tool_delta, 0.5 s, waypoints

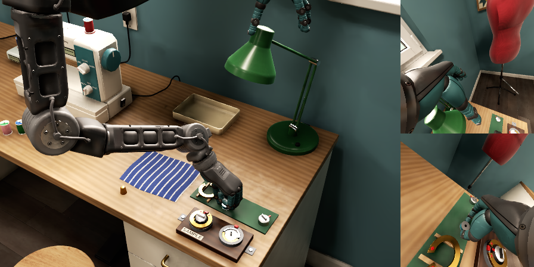R 73 897 839, 0 100 -1, 86 0 -51, 13, tips 15 27 124, 15 65 125, 7 44 74, -10 41 66. L 167 403 881, 4 96 -27, -99 0 -15, 96, tips 15 12 123, 21 -106 124, 4 -106 125, -13 -107 122. Base. Camera 917, 0 62 79, 100 0 0

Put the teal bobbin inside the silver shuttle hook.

R500500500500500500487t501511497i501489497m500500498r500500497 L500499501 B499500500
